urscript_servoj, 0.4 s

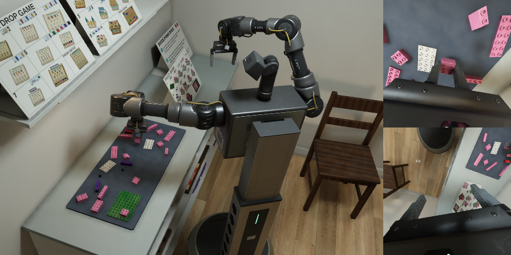R joints 155 -14 -133 84 -24 67 -155, 453 60 1298, 0 0 -100, 0 100 0, 110. L joints 90 72 -118 101 -63 -5 98, 404 526 863, 0 0 -100, 35 94 0, 31. Torso joints 787. Base. Camera -1102 649 2266, 73 -21 -66, -22 -97 6
servoj([2.7028, -0.2473, -2.3191, 1.4620, -0.4264, 1.1731, -2.6993]) # right
rq_move(0) # right
servoj([1.5681, 1.2512, -2.0516, 1.7636, -1.0956, -0.0908, 1.7078]) # left
rq_move(184) # left
set_torso([0.787])
set_base([0.000, 0.000, 0.0000])

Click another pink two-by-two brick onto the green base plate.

servoj([2.7046, -0.2474, -2.3199, 1.4596, -0.4265, 1.1764, -2.7003]) # right
servoj([1.5859, 1.4954, -2.0892, 1.9747, -1.0996, -0.1919, 1.6095]) # left
rq_move(255) # left
set_torso([0.786])
set_base([0.000, 0.000, -0.0001])
